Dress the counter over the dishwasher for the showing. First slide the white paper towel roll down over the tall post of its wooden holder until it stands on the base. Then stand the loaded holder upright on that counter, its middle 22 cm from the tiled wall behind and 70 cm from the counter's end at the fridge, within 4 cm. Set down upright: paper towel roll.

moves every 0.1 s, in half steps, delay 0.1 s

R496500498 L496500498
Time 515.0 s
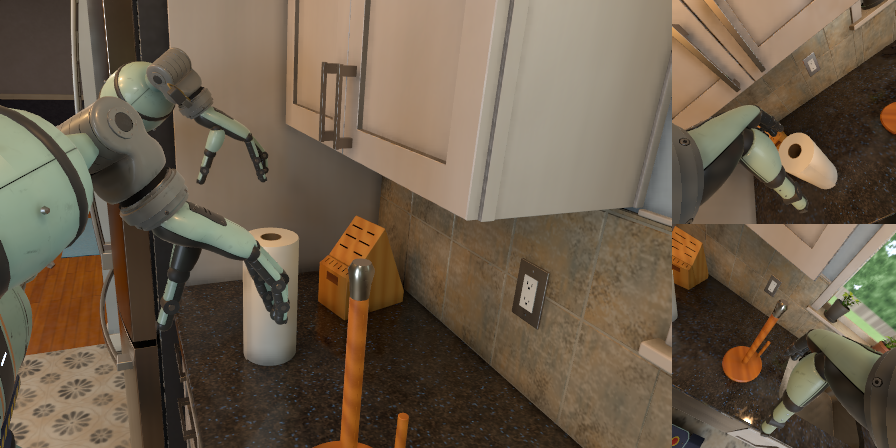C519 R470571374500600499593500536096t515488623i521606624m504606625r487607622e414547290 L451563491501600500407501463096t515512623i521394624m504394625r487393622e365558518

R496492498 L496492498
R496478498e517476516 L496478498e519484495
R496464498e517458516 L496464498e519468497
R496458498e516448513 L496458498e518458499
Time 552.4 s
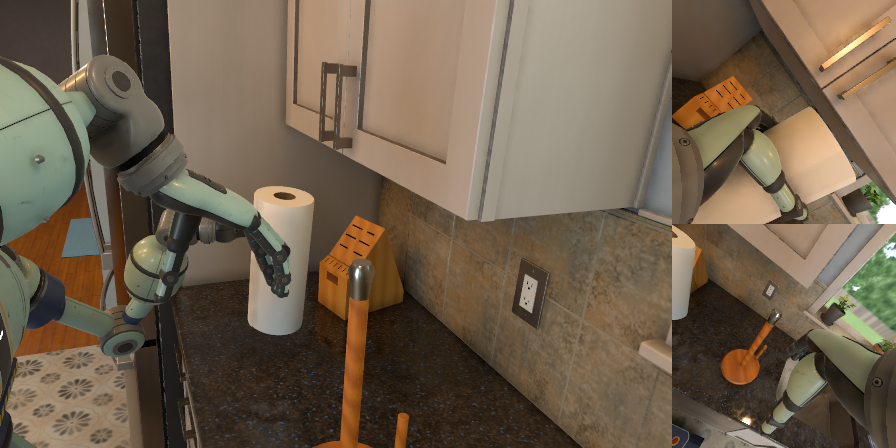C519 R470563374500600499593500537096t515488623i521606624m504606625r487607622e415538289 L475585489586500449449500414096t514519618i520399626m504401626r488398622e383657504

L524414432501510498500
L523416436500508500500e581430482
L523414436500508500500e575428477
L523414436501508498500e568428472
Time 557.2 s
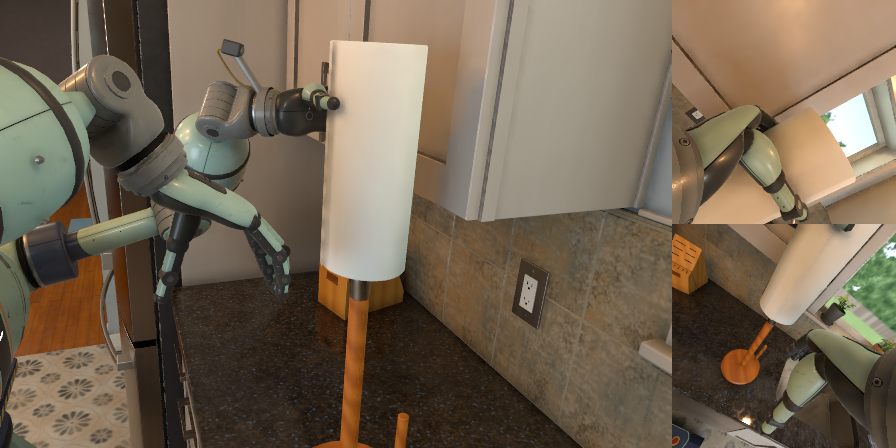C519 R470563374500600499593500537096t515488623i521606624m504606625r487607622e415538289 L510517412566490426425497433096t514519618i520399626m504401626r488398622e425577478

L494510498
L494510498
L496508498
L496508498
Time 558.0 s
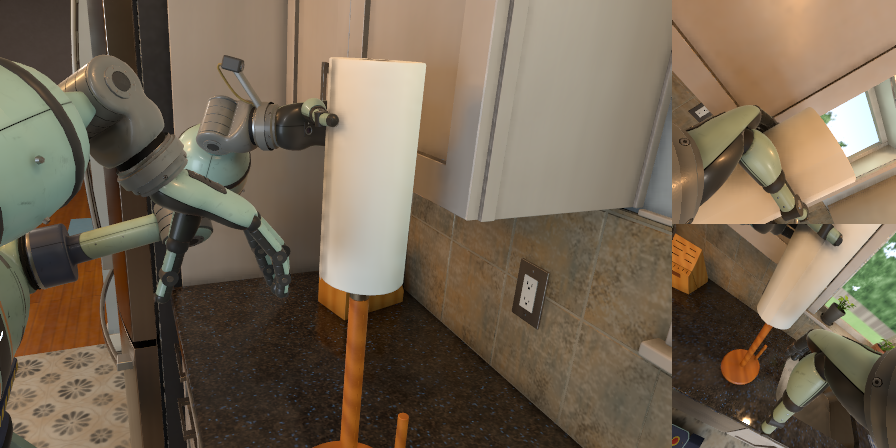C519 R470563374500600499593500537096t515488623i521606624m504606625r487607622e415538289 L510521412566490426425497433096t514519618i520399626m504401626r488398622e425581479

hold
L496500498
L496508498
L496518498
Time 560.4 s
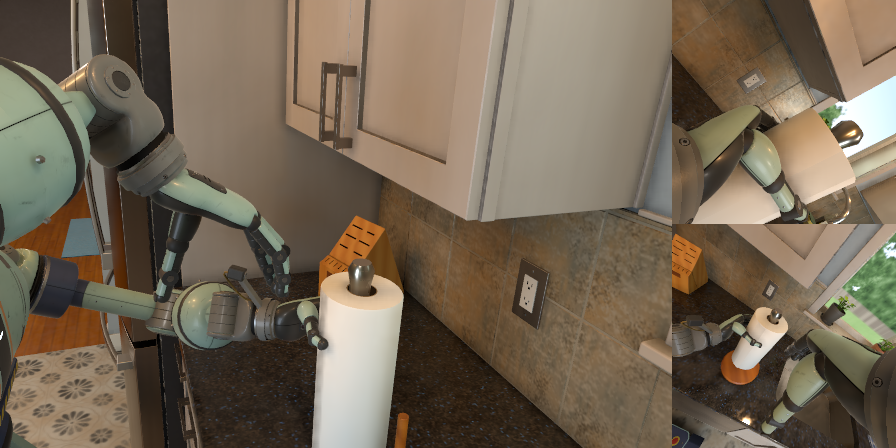C519 R470563374500600499593500537096t515488623i521606624m504606625r487607622e415539289 L510598412566491426425498433096t513519618i520400626m504401626r488398622e414637488

L496542498e485528494
L496532498e490520494
R496498498 L496524498e493514495
L496516498e497508497
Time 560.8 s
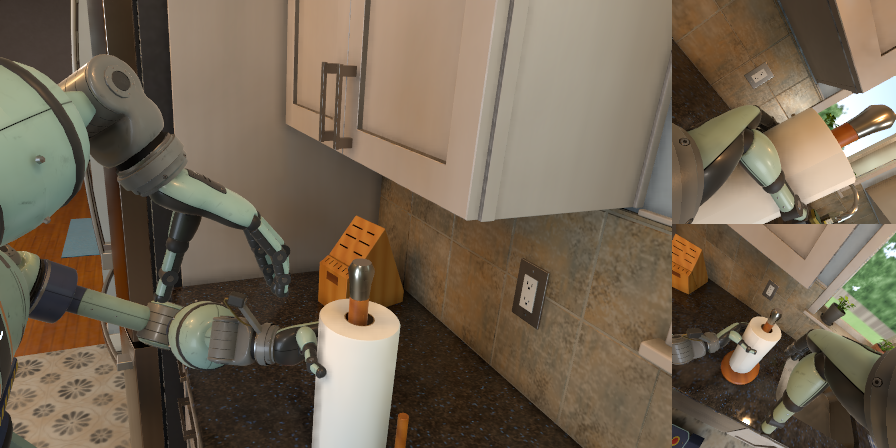C519 R470563374500600499593500537096t515488623i521606624m504606625r487607622e415538289 L510608412566491426425498434096t513519618i520400626m504401626r488398622e410644487

Le501502498
hold
hold
hold
L497500497t501498501i500502501m500502500
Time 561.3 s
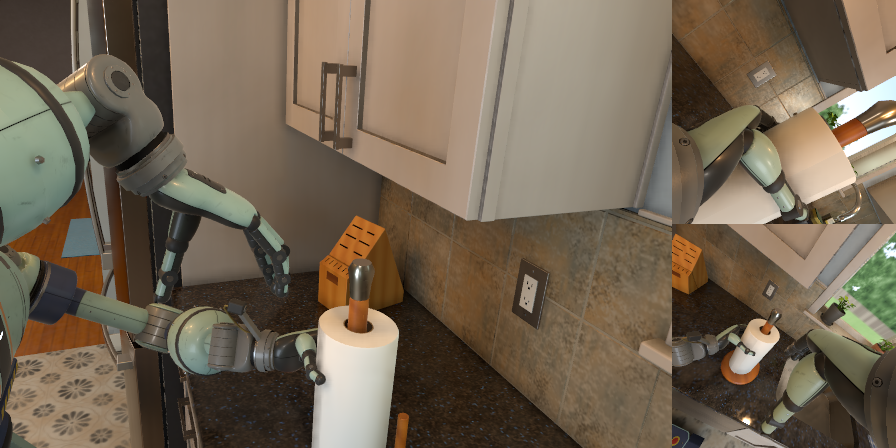C519 R470563374500600499593500537096t515488623i521606624m504606625r487607622e415539289 L510611412566491426425498433096t514520618i521399626m504401626r488398622e410645487

Lt499500500i500501500m500501500
Lt500501500i499500500m500499500r500499500
Lt498500500i499500500
Lt500501500i500499500m500499500r500498500
Li500499500m500499500r500498500
Lt501504497i500497499m500495500r500494499
Lt500508494i500493496m500487496r500489495
Lt499511488i500482489m500480490r500489494
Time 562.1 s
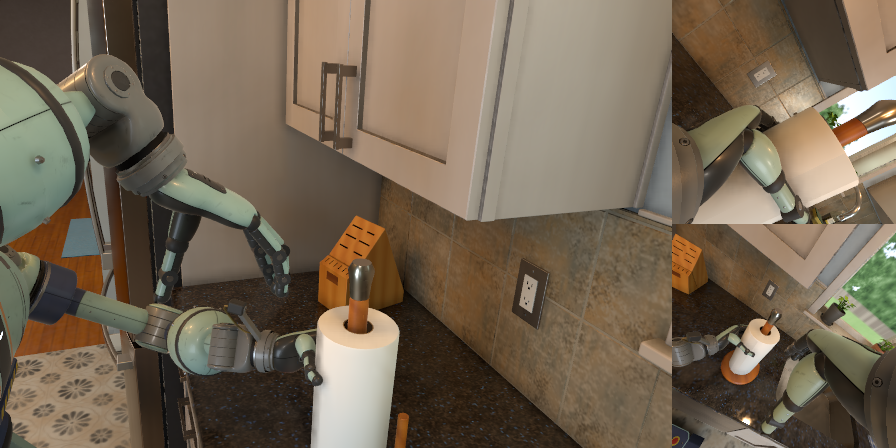C519 R470563374500600499593500537096t515488623i521606624m504606625r487607622e415539289 L510611412566491426425498434096t515524617i521394624m504398626r488395622e410645487

Lt499510487i500481485m500486491r500487491
L498498499t500505490i500484486m500490492r500489493
Lt501503494i500496496
L496498500t503504494i500502502
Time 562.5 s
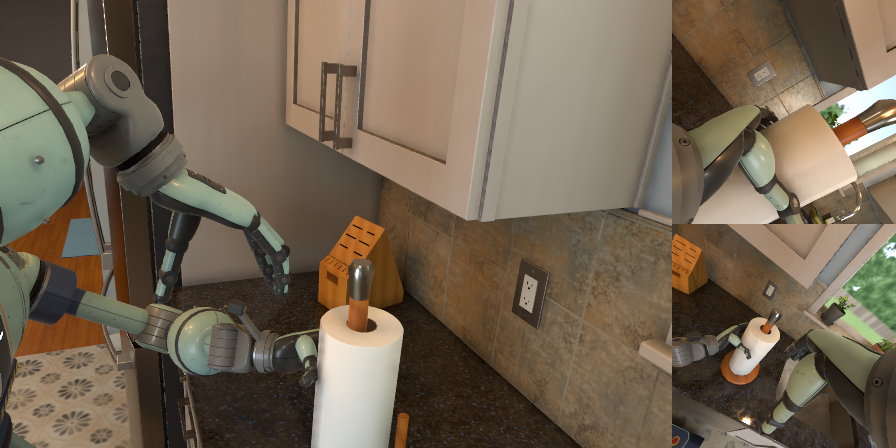C519 R470563374500600499593500537096t515488623i521606624m504606625r487607622e415539289 L510611412566491426425498434096t512534606i521375611m504379616r488379613e410645487

L494498500t505505494
L490498498i500502502
L490498498t505506494
L492490499t503503498
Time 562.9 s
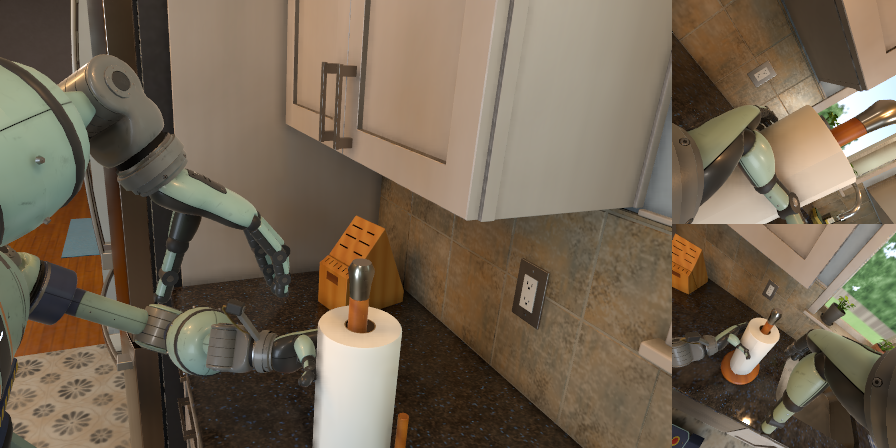C519 R470563374500600499593500537096t515488623i521606624m504606625r487607622e415539289 L509611412566491426425498434096t513534606i521377613m504376614r488376611e409646487

L492474499t502501500
L494454500t500498502e517468505
L496440498504500502500t500497504e527450509
L496424498507500503500e532434511
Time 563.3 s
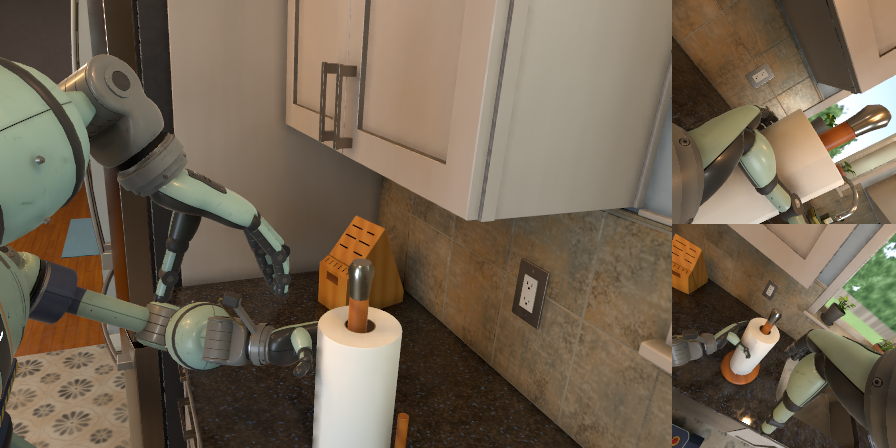C519 R470563374500600499593500537096t515488623i521606624m504606625r487607622e415539289 L508606412566490426425497434096t516536606i521377613m504376614r488376611e411643488

L497410497509500504500t500497503e535420510
L497396497509500504500t499497503e534412508
L497394497511500505500e532408502
L506414481t500498502e530426485
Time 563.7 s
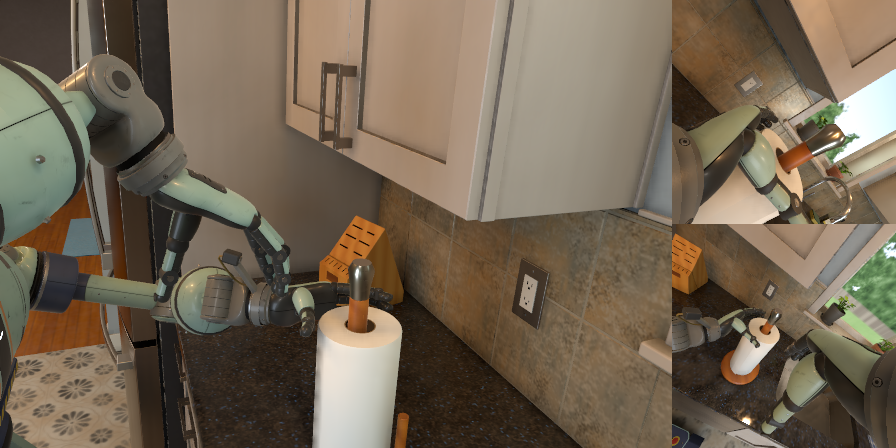C519 R470563374500600499593500537096t515488623i521606624m504606625r487607622e415538289 L508588412567496426426499433096t515532610i521377613m504376614r488376611e417627490

L526452454504500502500e534454456
L538484440e532480440
L538498440e527488442
L528500455e518496453
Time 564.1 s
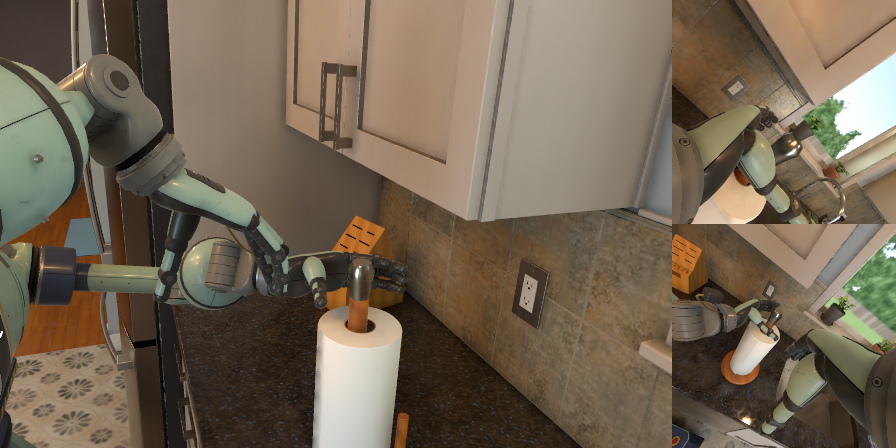C519 R470563374500600499593500537096t515488623i521606624m504606625r487607622e415539289 L513577405567500425425500433096t515530612i521377613m504376614r488376611e424616483

L517502470e512498466
L507500483e507500479
L501500492
hold
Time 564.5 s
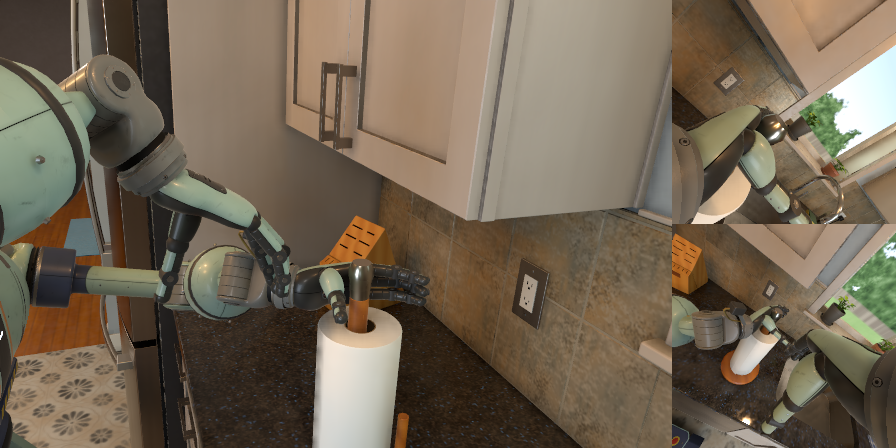C519 R470563374500600499593500537096t515488623i521606624m504606625r487607622e415539289 L519577398567500426426500433096t515530612i521377613m504376614r488376611e427614476

hold
hold
Li501505504m500505505r499505505
Li501512506m499510505r499514506
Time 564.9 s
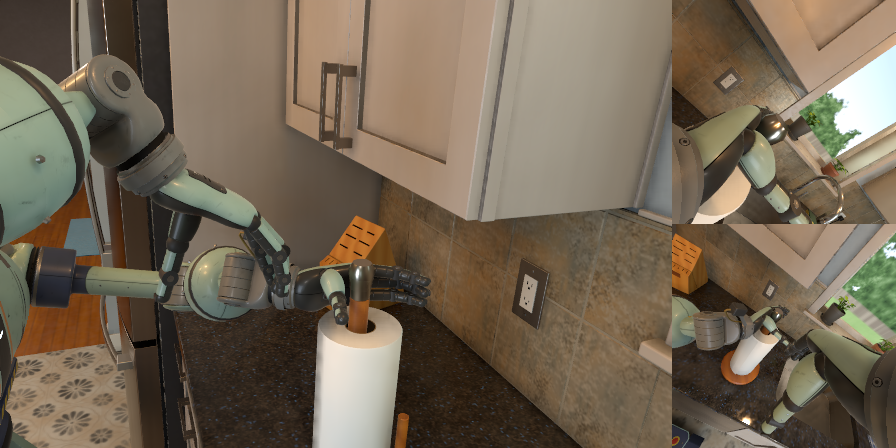C519 R470563374500600499593500537096t515488623i521606624m504606625r487607622e415538289 L519577398567500425425500433096t515530612i521377613m504377614r488376611e427614476

Li502514506m499512504r497514506
L497498497i503511505m498508505r496515505
Li504515504m499514502r495515504
Li502515503m500514502r497515503
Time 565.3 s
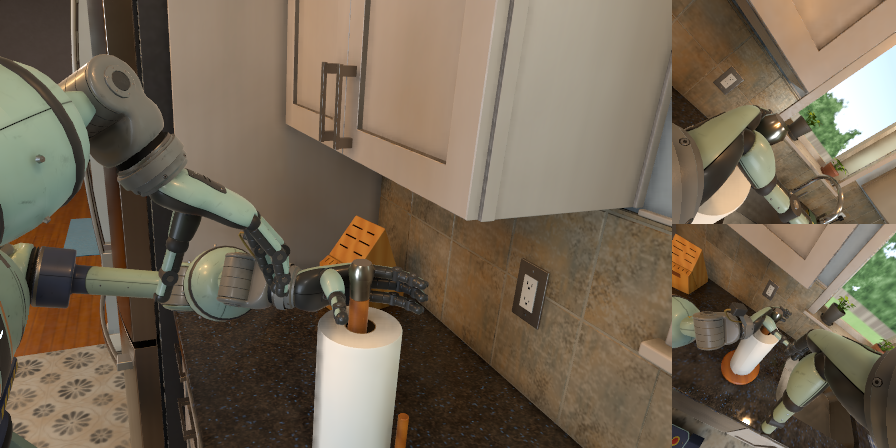C519 R470563374500600499593500537096t515488623i521606624m504606625r487607622e415538289 L519577398567500425425500433096t515530613i524392621m503389621r484394619e427614476

Li501515502m502515501r500515502
Li499514501m502514500r502514501
Li499514500m501514499r502514500
Li498514499m500514498r502514499
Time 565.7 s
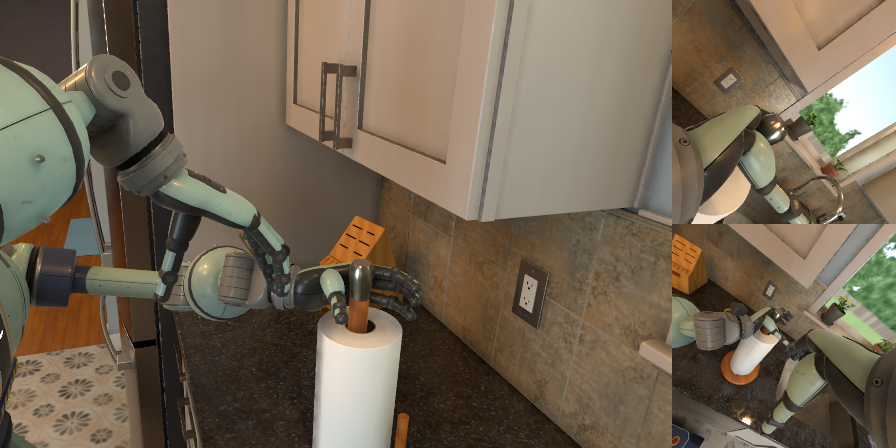C519 R470563374500600499593500537096t515488623i521606624m504606625r487607622e415538289 L519577398567500425425500433096t515530612i525412623m504409622r483413622e427614476

Li498514498m500513497r502514498
Li499513498m500513497r502514497
Li499511498m500513496r502513496
Li499510499m500512495r502513496
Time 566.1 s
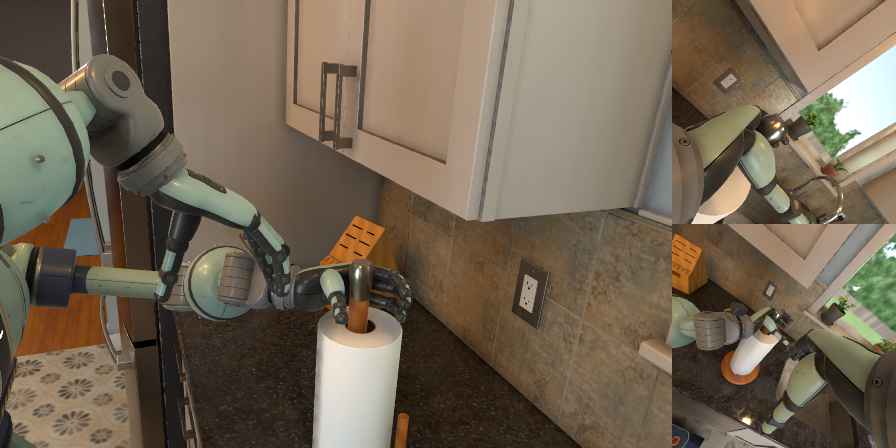C519 R470563374500600499593500537096t515488623i521606624m504606625r487607622e415538289 L519577398567500425425500433087t515530613i523430621m504426618r486431619e427614476

Li499509499m500512495r502512495
Li499509498m501511494r501512494
Li499510497m501511493r501511494
Li499510497m500510493r501511493
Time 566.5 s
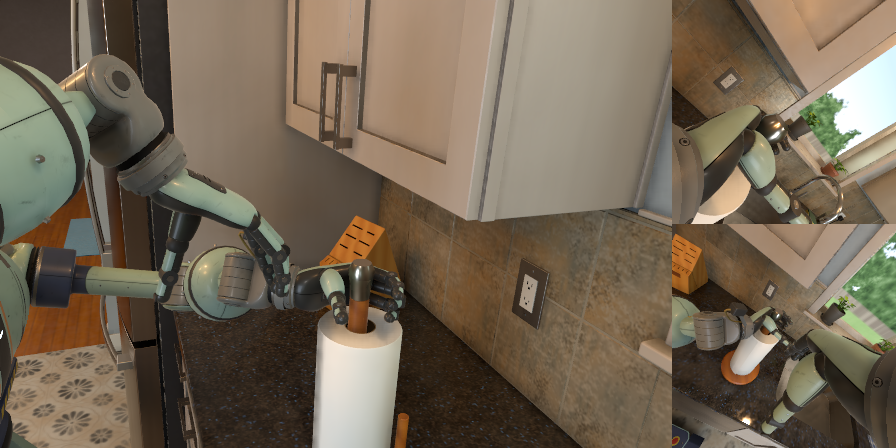C519 R470563374500600499593500537096t515488623i521606624m504606625r487607622e415538289 L519577398567500425425500433073t515530613i522442619m505441611r488447612e427614476

Li499509497m500509492r502510492
Li499509497m500509492r502510492
Li499509497m500508492r502509491
Li499509496m500507491r502508491
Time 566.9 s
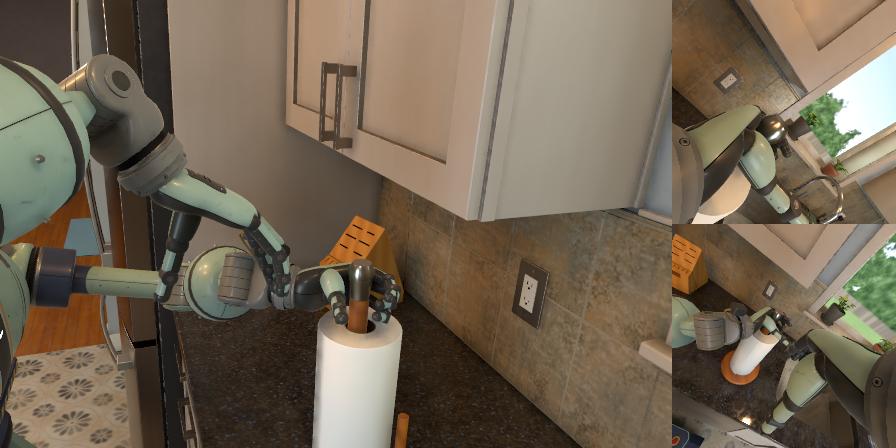C519 R470563374500600499593500537096t515488623i521606624m504606625r487607622e415538289 L519577398567500425425500433061t515530613i520454616m505453601r490460602e427614476

Li500507496m500507491r501508491
Li499509495m500506491r500507490
Li499509495m500505491r500506490
Li500507496m500504490r500505490
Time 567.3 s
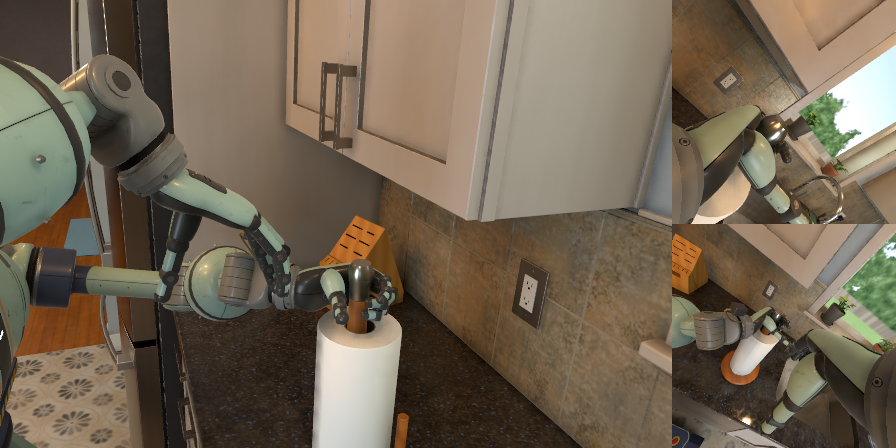C519 R470563374500600499593500537096t515488623i521606624m504606625r487607622e415538289 L519577398567500425425500433052t515530613i520464610m505462589r491470590e427614476

Li500502498m501504490r501504490
Li501495502m501503490r501503491
Li500496500m500502490r500501493
Li499500497r500499495
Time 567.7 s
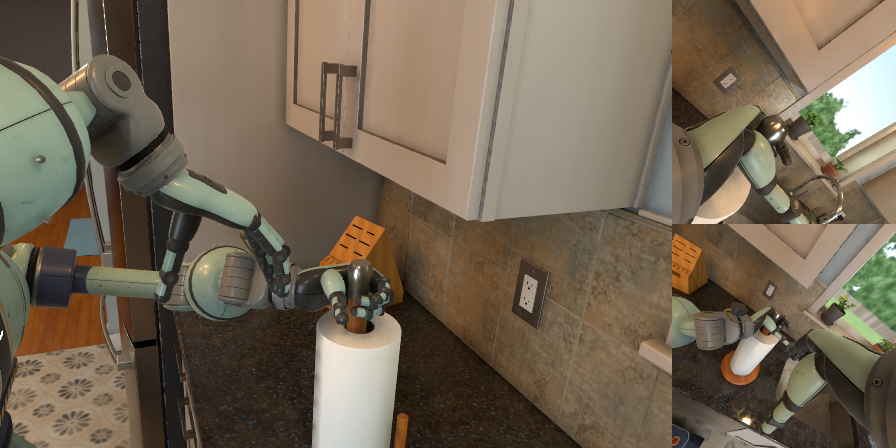C519 R470563374500600499593500537096t515488623i521606624m504606625r487607622e415538289 L519577397566500425425500434049t515530613i520465609m506466576r492475577e427614476

Li499503496m500499495r500499496
Lm500498495r500499496
Lm500498495r500499495
Lm500498495r499499496
Lr499498496
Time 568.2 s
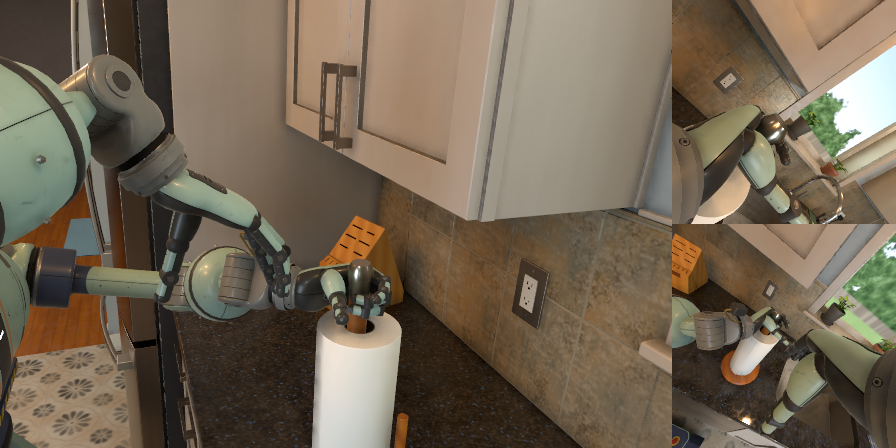C519 R470563374500600499593500537096t515488623i521606624m504606625r487607622e415538289 L519577397566500425425500434048t515530613i519467606m505466570r491473570e427614476

Lm501498496r499498497
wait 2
L494486498
L494474498
L494466500
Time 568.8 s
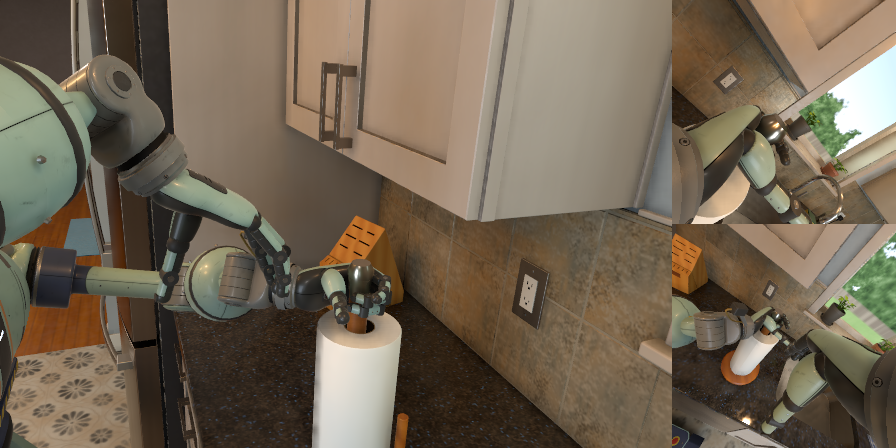C519 R470563374500600499593500537096t515488623i521606624m504606625r487607622e415538289 L519577397567499425425500433048t515530613i519467606m506466570r491471567e427614475

L494468500
L494476500504500502500
hold
L494492498506500502500
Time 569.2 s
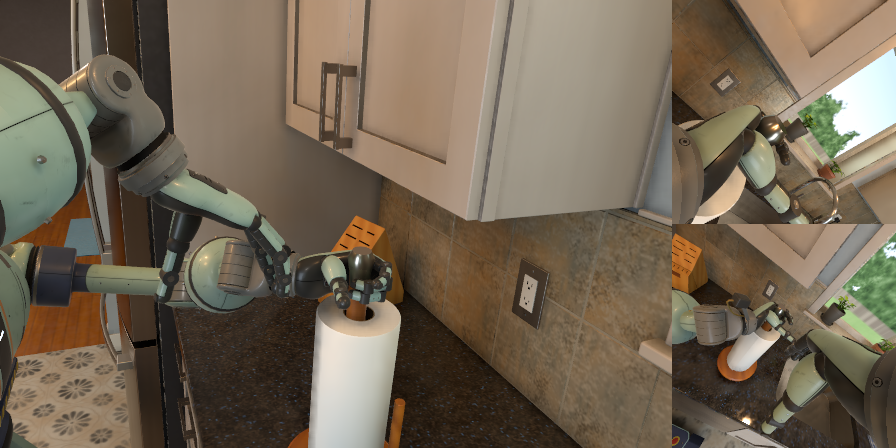C519 R470563374500600499593500537096t515488623i521606624m504606625r487607622e415538289 L519572397567499425425500433048t515530613i519467606m506467569r491471567e428612475

hold
hold
L502496505504498502500
L507496514504496502500
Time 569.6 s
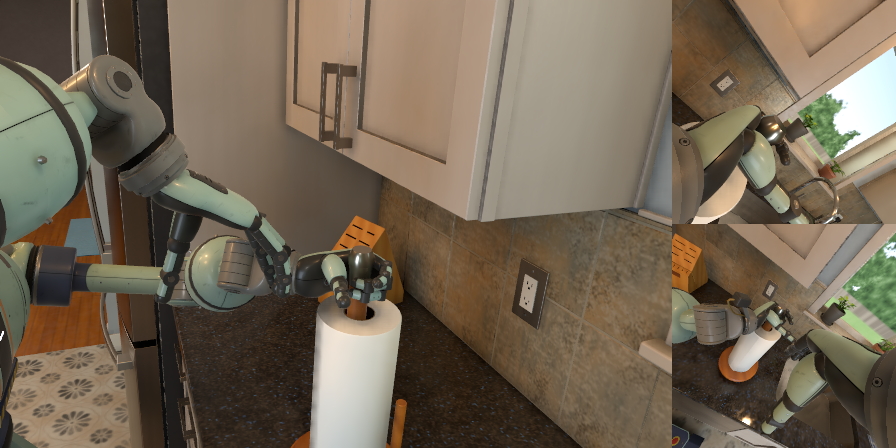C519 R470563374500600499593500537096t515488623i521606624m504606625r487607622e415538289 L519572397567499426426500433048t515530613i519467606m506467569r491471567e428611475

L515496521504494502500
L521494526501492503500e499496502
L528494531501492503500e499494502
L534494538502490501500m499496499r500499499e499492502
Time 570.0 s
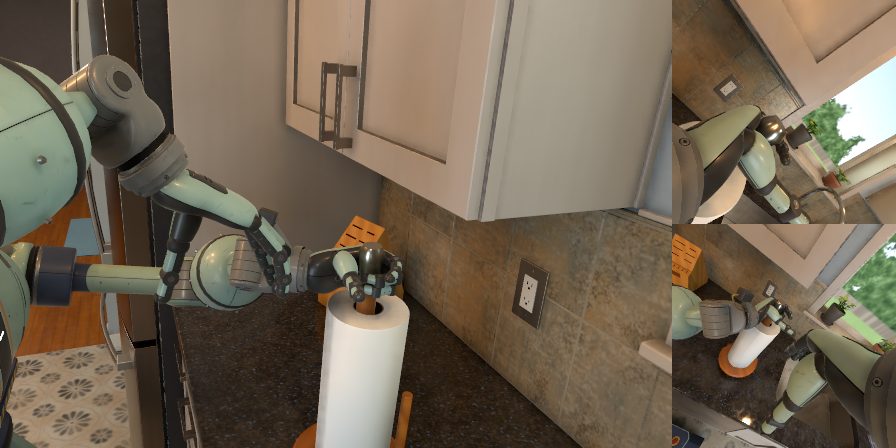C519 R470563374500600499593500537096t515488623i521606624m504606625r487607622e415539289 L524572403570499429429499430048t515530613i519467606m506467569r491471567e428611475

L540494545502486501500m499496500e501488498
L544494549500486500500m499495501r500499499e503488493
L547494552500484500500m500496499r500499499e503480493
L550492556500484500500m501497498e503472493
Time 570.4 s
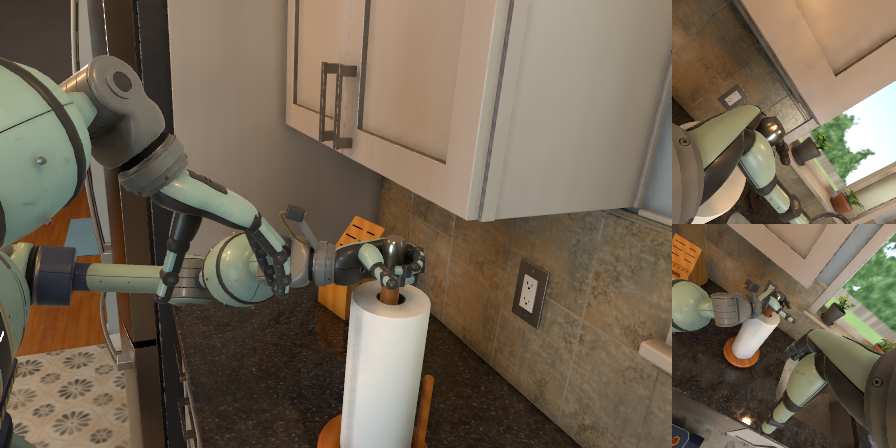C519 R470563374500600499593500537096t515488623i521606624m504606625r487607622e415539289 L534572413576497436435498424049t515530613i519467606m504465572r490470566e428610475

L551492558500484500500e506460490
L551494558500484500500e507448488
Re519492517 L551492560502488501500e504442491
L549490560e502440486
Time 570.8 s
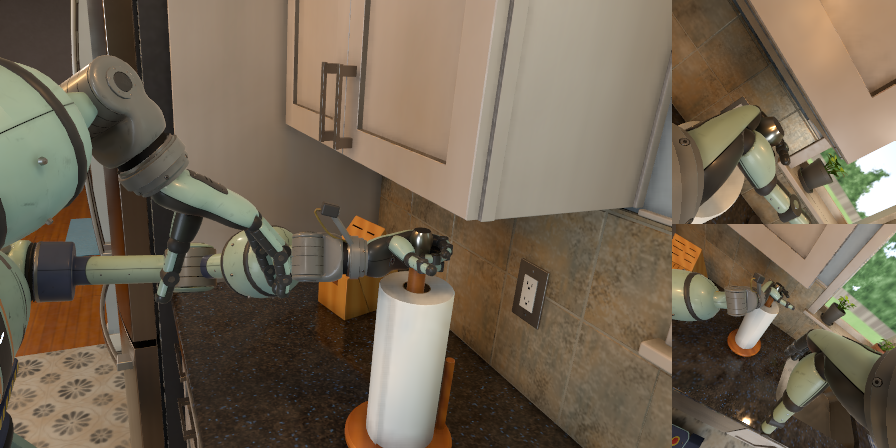C519 R470563374500600499593500536096t515488623i521606624m504606625r487607622e415539289 L547572426583495444444498417049t515530613i519467606m505464572r490469565e429603475

L545492558e503446477
L537492552r500499499e508460466
L532494544e509474454
L525498534e510482446
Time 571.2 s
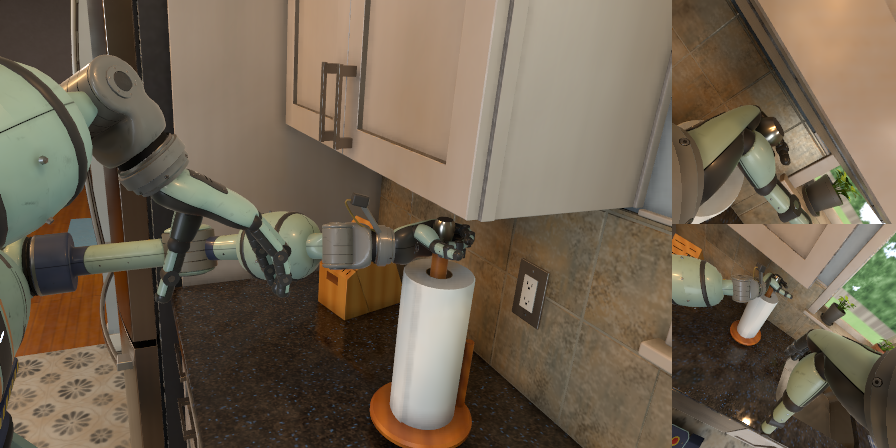C519 R470563374500600499593500537096t515488623i521606624m504606625r487607622e415539289 L558571438584495445445498416049t515530613i519467606m505464572r490468565e429593474

L512506523e509490452
L503514514e506498459
L496518505e507506462
L491516501e506508466
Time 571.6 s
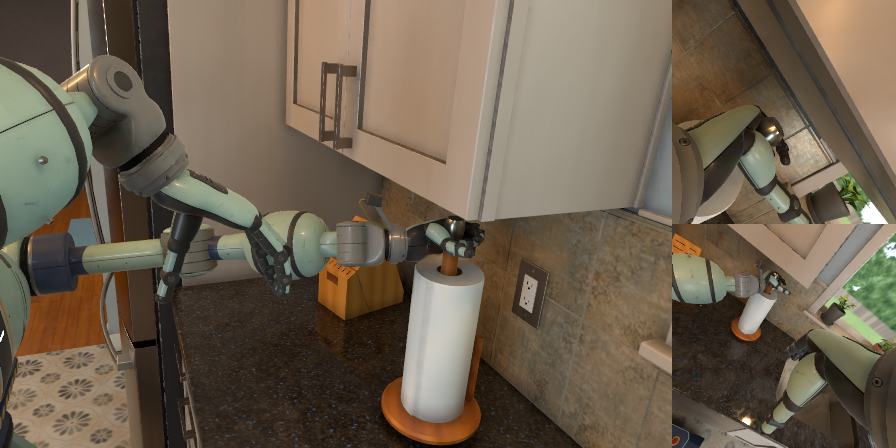C519 R470563374500600499593500537096t515488623i521606624m504606625r487607622e415539289 L563573444584495445445498416049t515530613i519467606m505464572r490468565e430592470

L487512501e504502476
L486506503501500503500e506498476
L486502507e506500476
L487506505e504500476
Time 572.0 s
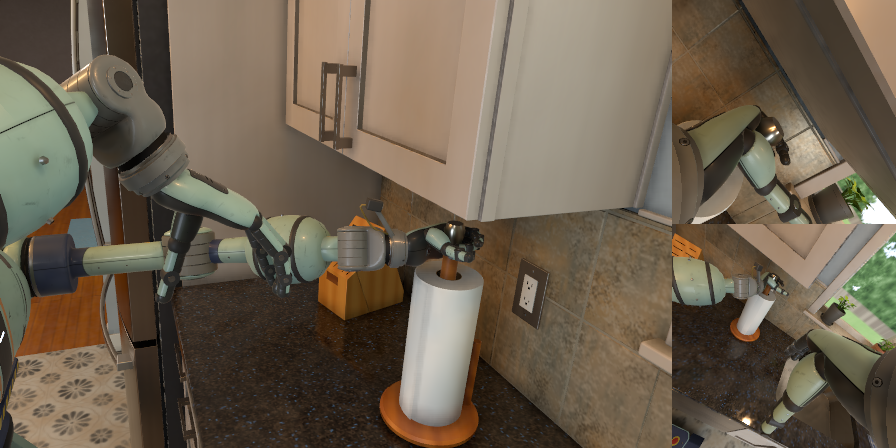C519 R470563374500600499593500537096t515488623i521606624m504606625r487607622e415539289 L563575445584494445445498416049t515530613i519467606m505464572r490468565e430594470

Le505498474
L488502497
hold
hold
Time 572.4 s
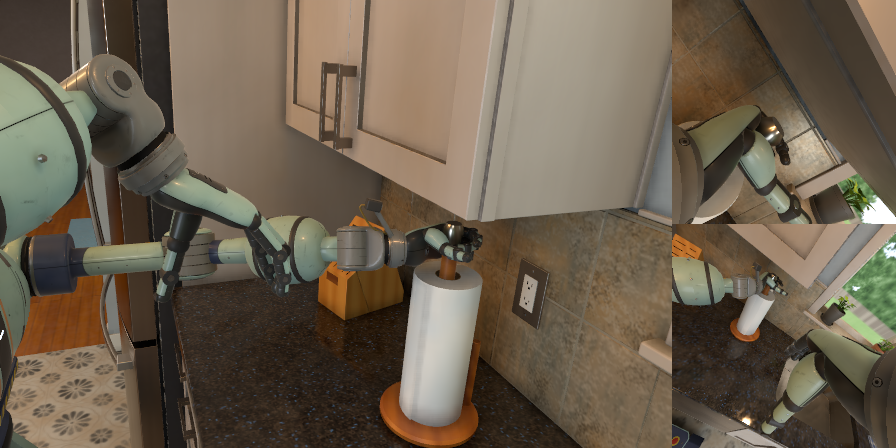C519 R470563374500600499593500537096t515488623i521606624m504606625r487607622e415538289 L563576446584494445445498416049t515530613i519467606m505464572r490468565e430594471

L488504497500500500500m500499499
L488504497
Li500499500m500499500
Lt500501499m500499500r500499500
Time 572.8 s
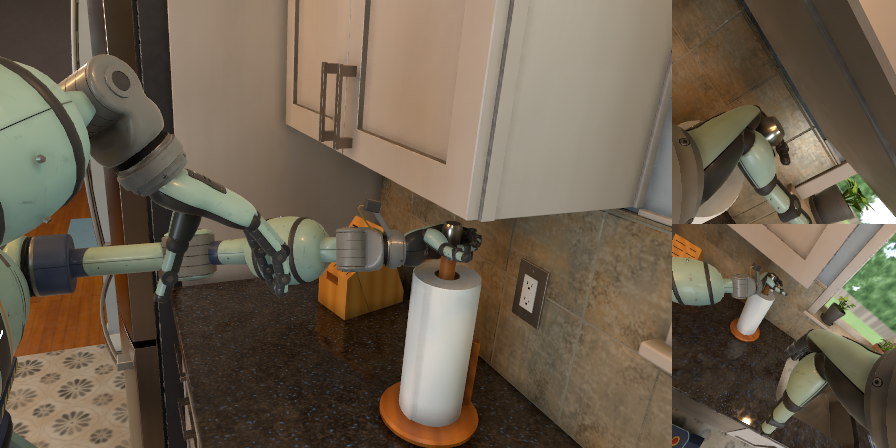C519 R470563374500600499593500537096t515488623i521606624m504606625r487607622e415538289 L562576446583494445445498417049t515530613i519467606m505465573r490468565e430595471

Lt500502498m500499500r500499501
Li500499500
Lt500502498i501492506m500497516r499496523
Lt500505495i502473515m500478538r498473548
Lt500504496i503452518m499457546r498454549
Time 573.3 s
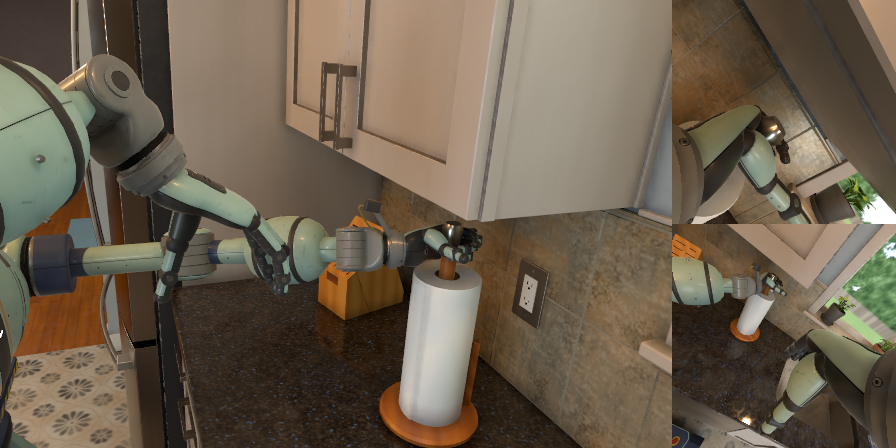C519 R470563374500600499593500537096t515488623i521606624m504606625r487607622e415538289 L562576446583495445445498417053t515532610i520463607m505464577r490468571e429595472

Li500452512m499452532r498455530
Li499465504m499464514r499464511
Li499475499m500475504r500473504
Li500479495m500474498r500476499
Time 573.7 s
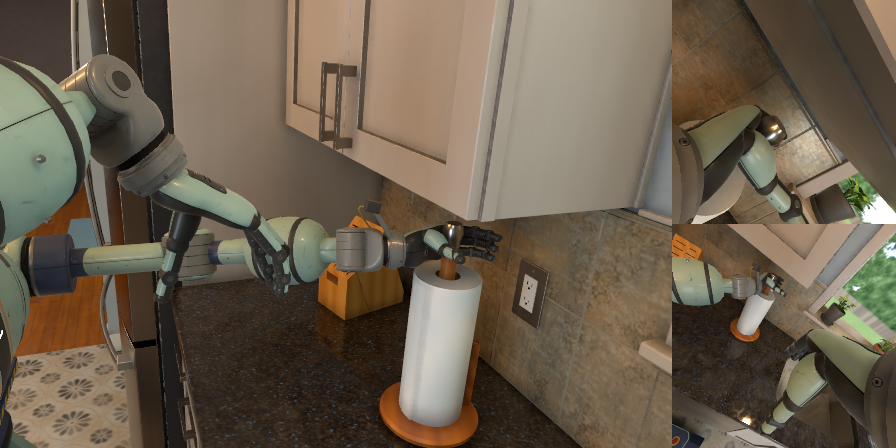C519 R470563374500600499593500537096t515488623i521606624m504606625r487607622e415538289 L562576446583494445445498417096t515536606i521409626m504415624r488418621e429595471

Li500481491m500470490r500473492
Li500480486m500474487r500476489
Li500482486m500481487r500479488
Li500489491
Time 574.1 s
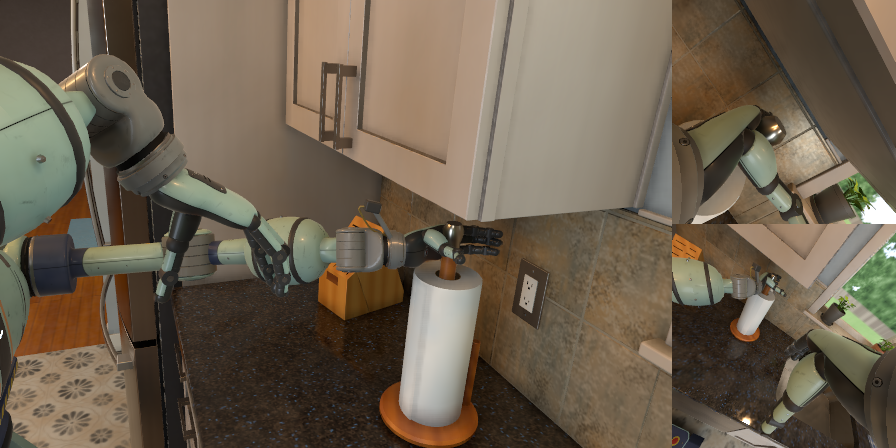C519 R470563374500600499593500537096t515488623i521606624m504606625r487607622e415538289 L562576446583494445445498417096t515536606i521384618m504381617r488384616e429595471

Li500493495m500494496r500494495
Li500497497m500497498r500495495
L481500505i500498498
L465500516
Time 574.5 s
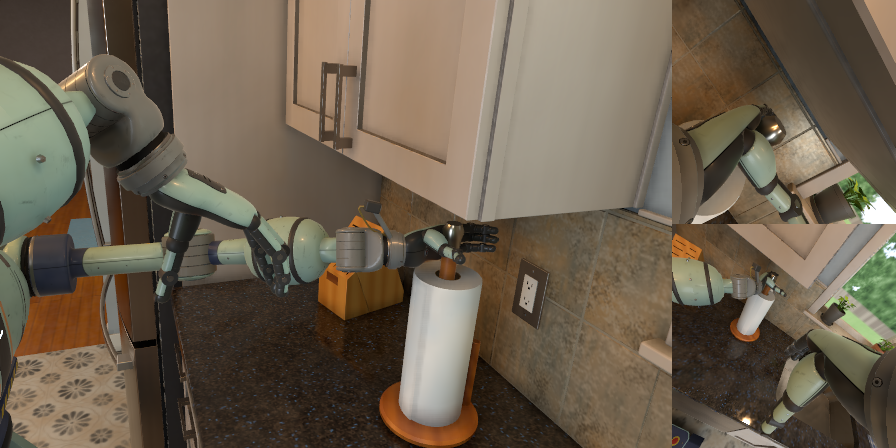C519 R470563374500600499593500537096t515488623i521606624m504606625r487607622e415538289 L562576446583494445445498417096t515536607i521371608m504370609r488372607e429595471

L449498528
Re517496516 L435498540e479536561
L422498552e469542574
L411500556e459554576
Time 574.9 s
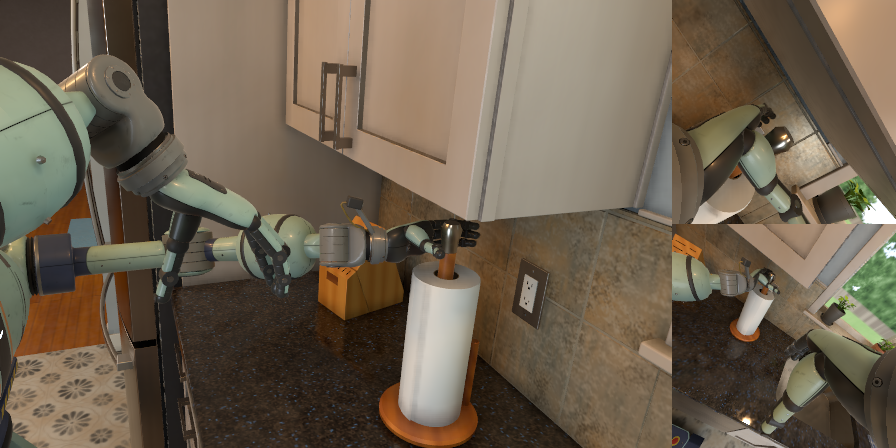C519 R470563374500600499593500537096t515488623i521606624m504606625r487607622e415539289 L554576451584494446445498416096t515536607i521370607m504370608r488369604e425600485

L407496556500502500500e457562566
L409496557e452552562
L419494553
L431496545
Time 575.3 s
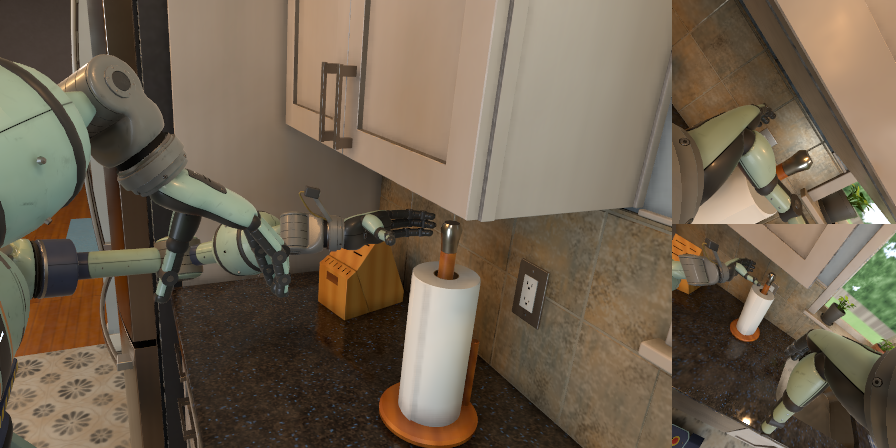C519 R470563374500600499593500537096t515488623i521606624m504606625r487607622e415539289 L535575463584494446445497416096t515536606i521370607m504370608r488369604e414611502

L447498534
L460498522
L478500510
L490498502
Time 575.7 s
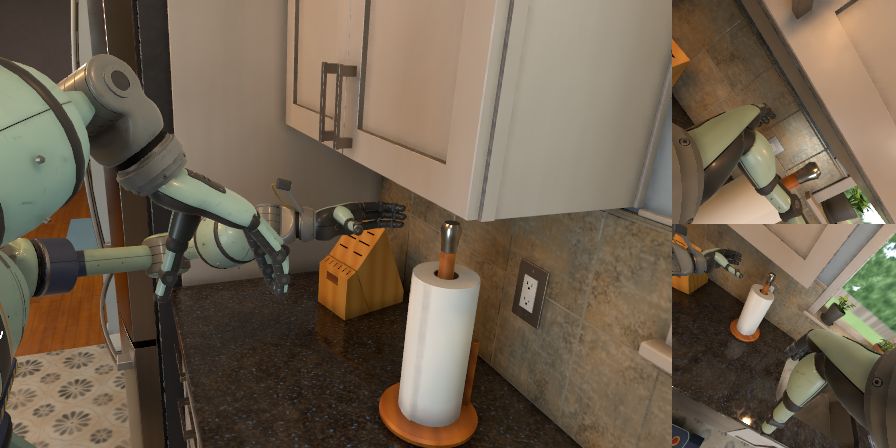C519 R470563374500600499593500537096t515488623i521606624m504606625r487607622e415539289 L524575471584494445445498416096t515536606i521370607m504370608r488369604e405614512

hold
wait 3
L498496499
hold
hold
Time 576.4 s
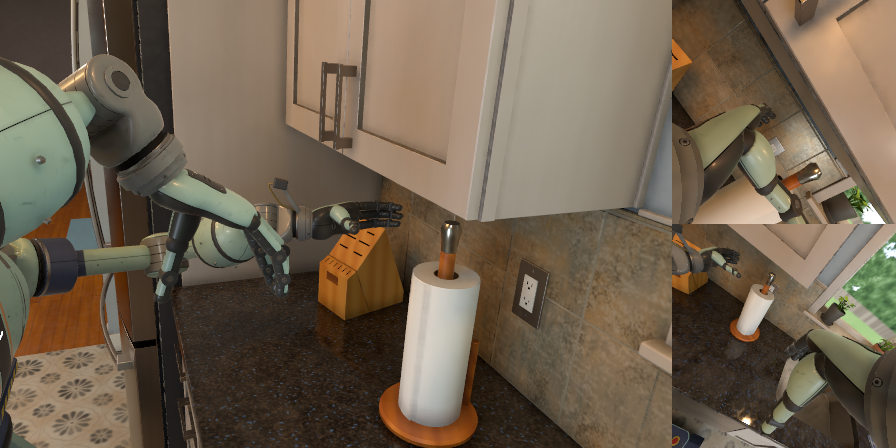C519 R470563374500600499593500537096t515488623i521606624m504606625r487607622e415539289 L523575472584494445445498416096t515536606i521370607m504370608r488369604e404614512

hold
hold
hold
hold
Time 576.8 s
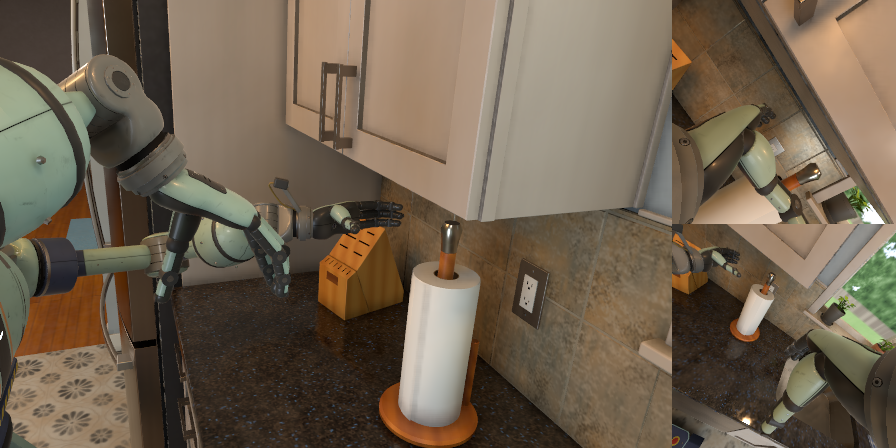C519 R470563374500600499593500537096t515488623i521606624m504606625r487607622e415539289 L523575472583494445445498416096t515536606i521370607m504370608r488369604e404614512

hold
hold
hold
hold
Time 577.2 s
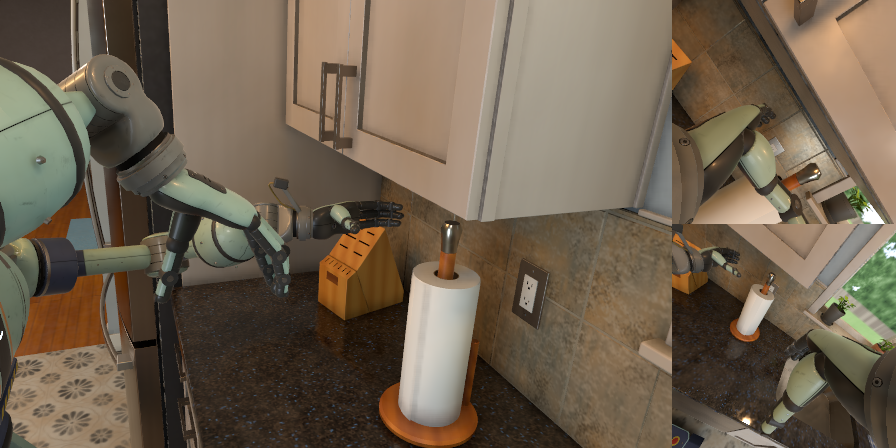C519 R470563374500600499593500537096t515488623i521606624m504606625r487607622e415539289 L523575472583494445445498416096t515536606i521370607m504370608r488369604e404614512

done
